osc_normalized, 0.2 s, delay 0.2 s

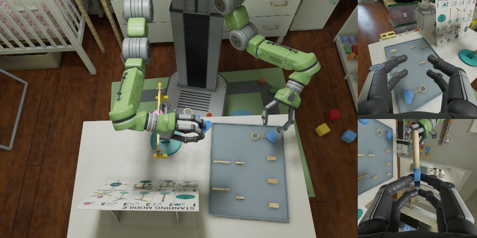R 628 140 372, -10 94 -31, -23 29 93, 6, tips 19 -11 146, 18 11 146, -18 7 144, -18 -4 144. L 494 401 217, 80 -30 -52, -33 -94 4, 42, tips 19 29 147, 18 -29 147, -18 -29 147, -18 30 146. Base. Camera 940 186 1201, -38 -14 -91, -20 98 -7

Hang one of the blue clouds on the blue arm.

[0.006, -0.095, 0.028, -0.025, 0.136, -0.042, 1.00, 0.000, 0.000, 0.000, 0.000, 0.000, 0.000, 0.000, 0.000, 0.000, 0.000, 0.000, 0.000, -0.222, 0.131, -0.275, 0.041, 0.095, 0.165, 0.34, 0.000, 0.000, 0.000, 0.000, 0.000, 0.000, 0.000, 0.000, 0.000, 0.000, 0.000, 0.000, 0.000, 0.000, 0.000]
